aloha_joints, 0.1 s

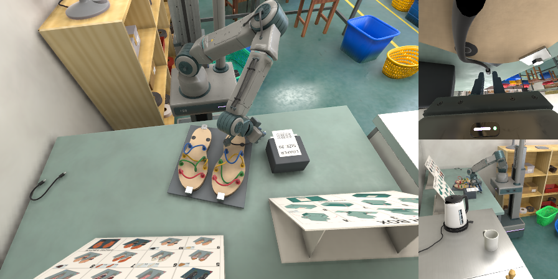R joints -69 56 -68 122 84 96 20, 394 264 827, -31 62 -73, -90 -44 0, 18. Torso joints 422. Camera 884 64 1516, -57 -2 -82, 8 99 -8
[-1.197, 0.972, -1.180, 2.125, 1.470, 1.678, 0.356, 0.17, 0.422]

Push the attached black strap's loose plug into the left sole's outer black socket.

[-1.184, 0.960, -1.146, 2.113, 1.452, 1.657, 0.338, 0.17, 0.422]
